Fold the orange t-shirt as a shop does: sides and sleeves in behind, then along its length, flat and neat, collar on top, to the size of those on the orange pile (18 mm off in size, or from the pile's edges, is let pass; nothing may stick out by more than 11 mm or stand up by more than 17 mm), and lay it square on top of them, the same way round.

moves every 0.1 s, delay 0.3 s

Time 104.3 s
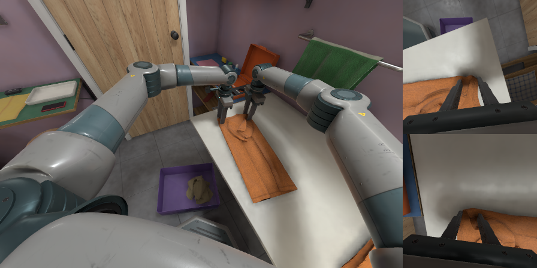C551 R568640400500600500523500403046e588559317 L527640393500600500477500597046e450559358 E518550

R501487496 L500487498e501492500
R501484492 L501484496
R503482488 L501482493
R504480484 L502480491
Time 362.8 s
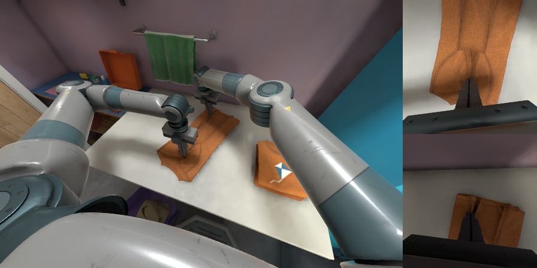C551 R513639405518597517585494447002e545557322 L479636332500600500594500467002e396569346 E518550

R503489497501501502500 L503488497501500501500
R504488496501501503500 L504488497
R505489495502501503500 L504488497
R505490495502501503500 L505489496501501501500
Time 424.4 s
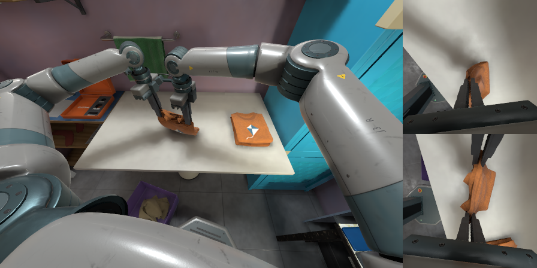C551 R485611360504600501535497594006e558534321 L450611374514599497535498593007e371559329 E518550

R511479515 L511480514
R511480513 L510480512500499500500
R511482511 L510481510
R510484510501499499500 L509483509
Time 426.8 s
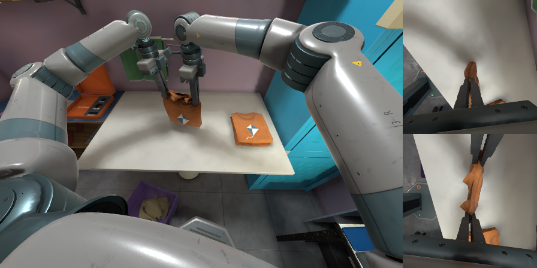C551 R493595374505600501533498594006e557527320 L458595386515599497533498594007e383553340 E518550

R508495496500499500500 L508494496
R511494496 L510493495500499500500
R512493495500498500500 L512492494500499500500
R514492495 L514491493500498500500
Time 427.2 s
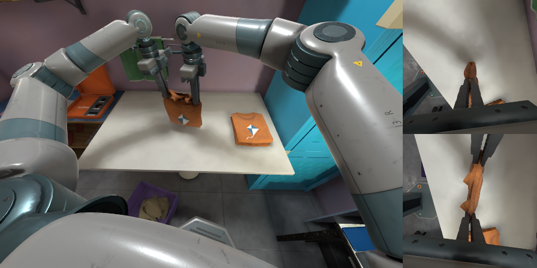C551 R494594374505600500532498595006e557527320 L459594386515599497532498595007e383553340 E518550

R516491494500498500500 L515491492
R519490494501498500500 L517490492501498500500
R520489493 L519489491501498499500
R523489493501498499500 L522489490501498499500
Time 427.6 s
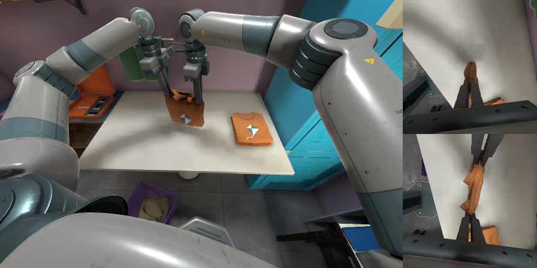C551 R497593373505600500531498595006e561526319 L462592385515599498531497595007e385552341 E518550

R524489493500498499500 L523489489501498499500e512495507
R526489492500497499500 L525489489501497499500e514492508
R528490492501497499500 L526489488501497500500e516492509
R530491491501496499500 L529490487501496500500
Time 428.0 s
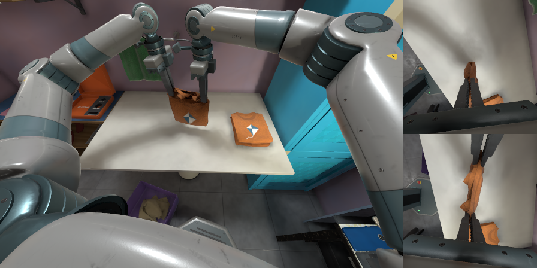C551 R503590371505600502529497596006e568524318 L467589382516599499529496596007e388551343 E518550

R532492491501496499500 L530492486
R534493491500496500500 L532493486500496499500
R535494491500496500500 L533494485500496499500
R536496490500496499500 L535495485501495499500
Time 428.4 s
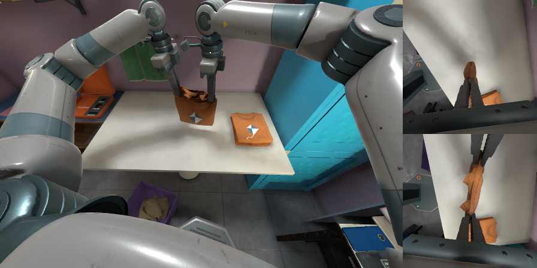C551 R511587369506600503526496596006e576521316 L475586379516599501526495596007e392549346 E518550

R537497489501495499500e533496489 L536496484501495499500
R538498489501495499500 L537498484501495499500
R540498489501495499500 L537499483501495499500
R540499489500495499500 L538499483501495499500
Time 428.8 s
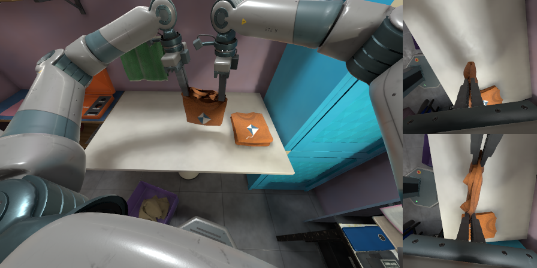C551 R522585367506600503522495597006e586520314 L485585375517599502522494597007e399548349 E518550

R540500489500495499500 L539499483501496499500
R540500488501495499500 L539499482501496499500
R540500488501496499500 L539499482501496499500
R539499487501496499500 L538499481501495499500
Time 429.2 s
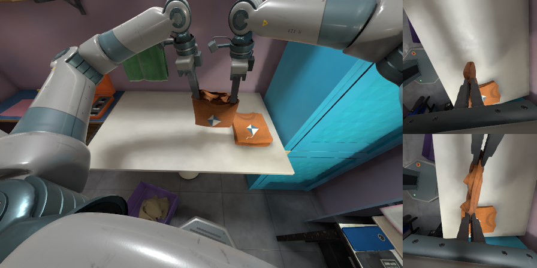C551 R534585364507600505517494598006e597519310 L496585371517598504517493598007e407547352 E518550

R539499487501496499500 L538499482501495499500
R538499487501496499500 L537499482501495500500
R537500487501496500500 L536500482501496500500e533493506
R536500487501496500500 L535500482501496500500e533493505
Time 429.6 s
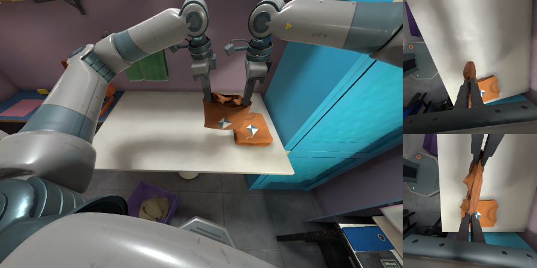C551 R546585361507600506512493599006e608520304 L508585366518598506512492599007e417546356 E518550

R535500487501496499500 L534500482501497499500e532495504
R533499487501496499500 L533499483501497499500
R532499488501497499500 L532499484501497499500
R531500488501497499500 L531499485501497499500
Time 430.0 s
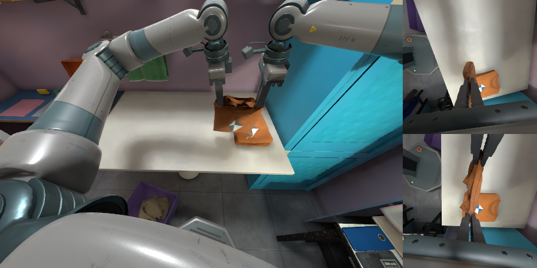C551 R557585357507599508508492599006e618521298 L520585360518598508508491599007e427544358 E518550

R530500488e522502481 L530500485501497499500
R528500488501498499500 L528500486
R526500489501498500500 L526500486501498499500
R524500490 L524500487
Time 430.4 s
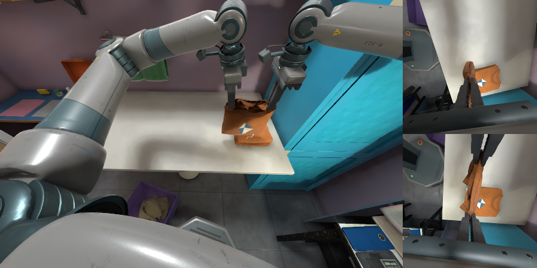C550 R568585354508599510504490599006e626522292 L530585356518598509504490599007e437543359 E518550

R522500490500498500500 L522500488501498500500
R521500491 L520500489
R519500492500498499500 L518500490501498500500
R516500492 L516500491
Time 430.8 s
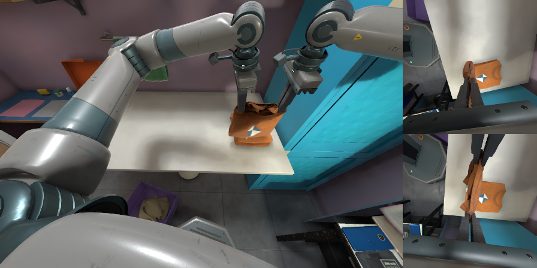C550 R576586351508599511502489599005e633522286 L539586351518598511502489599007e446543359 E518550

R514500493501499499500 L514500492
R512499494 L512499493500499499500
R510499495501499500500 L510499494
R508499496 L507499495
